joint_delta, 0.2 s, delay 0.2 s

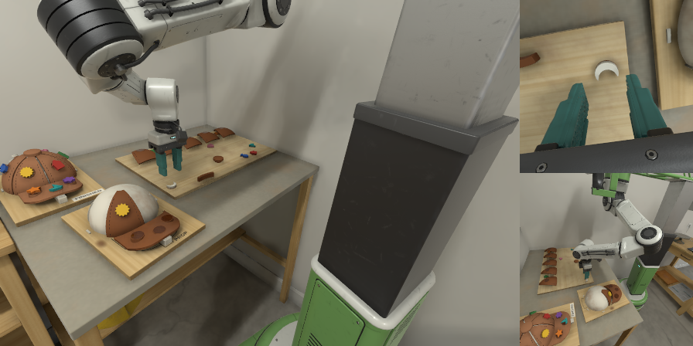R joints -111 79 128 127 -56 -69 -43, 484 183 926, 0 0 -100, -28 96 0, 41. Torso joints 580. Base. Camera -221 407 1304, 68 -56 -47, -60 -80 8

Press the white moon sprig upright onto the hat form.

R500458528450535517492500 B500500500
